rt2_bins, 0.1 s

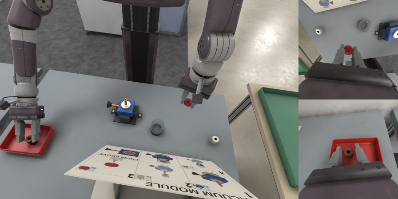R 643 -300 867, 79 14 -60, 17 -98 0, 42. L 479 266 1016, 0 -1 -100, -37 -93 1, 26. Base. Camera 800 145 1449, -58 -3 -82, -13 99 6

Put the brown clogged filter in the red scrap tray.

0 128 128 142 128 128 128 142 128 128 128 128 128 128 255 128 128 128
